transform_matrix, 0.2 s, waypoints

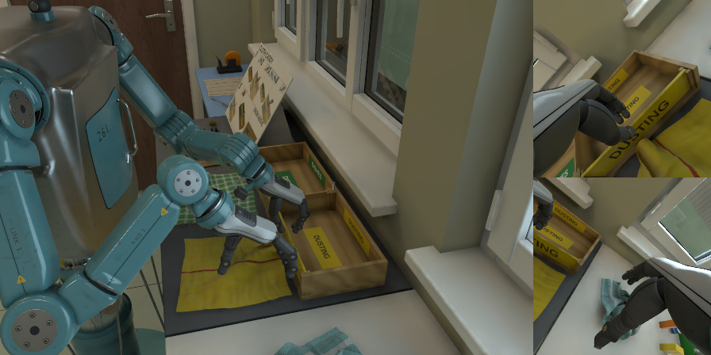R 426 -239 189, 0 0 -100, 100 0 0, 96, tips 15 -12 123, 21 106 124, 4 106 125. L 497 9 89, 1 -2 -100, -100 -7 -1, 16, tips 16 -32 124, 21 -62 125, 4 -62 125. Base. Camera 447 -845 735, 0 86 -51, 100 -2 -2
right matrix: 0.000 1.000 0.000 0.426 1.000 0.000 0.000 -0.239 0.000 0.000 -1.000 0.189; gripper: 0.096; thumb: 0.015 -0.012 0.123; index: 0.021 0.106 0.124; middle: 0.004 0.106 0.125
left matrix: 0.072 -0.997 0.008 0.497 -0.997 -0.072 -0.019 0.009 0.019 -0.006 -1.000 0.089; gripper: 0.016; thumb: 0.016 -0.032 0.124; index: 0.021 -0.062 0.125; middle: 0.004 -0.062 0.125
base: 0.000 0.000 0.000

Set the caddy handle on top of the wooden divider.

left matrix: 0.034 -0.994 -0.105 0.473 -0.999 -0.032 -0.017 0.102 0.014 0.106 -0.994 0.169; gripper: 0.026; thumb: 0.016 -0.027 0.124; index: 0.021 -0.067 0.125; middle: 0.004 -0.067 0.125
base: -0.001 0.000 0.000
